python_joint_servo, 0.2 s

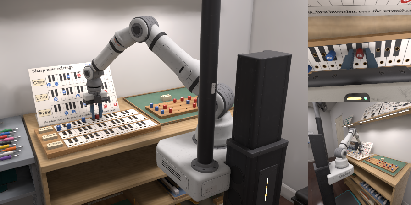R joints -28 46 84 0 50 26, 609 291 39, -1 0 -100, 3 -100 0, 27. Torso joints 495. Base. Camera -757 701 586, 83 -45 -33, -48 -88 -2
arm.servo_j([-0.487, 0.811, 1.463, 0.000, 0.876, 0.454])
arm.gripper.move(0.027)
torso.move(0.495)
base.move(0.000, 0.000, 0.000)

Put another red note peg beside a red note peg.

arm.servo_j([-0.487, 0.809, 1.462, 0.000, 0.879, 0.454])
base.move(0.000, 0.000, -0.001)
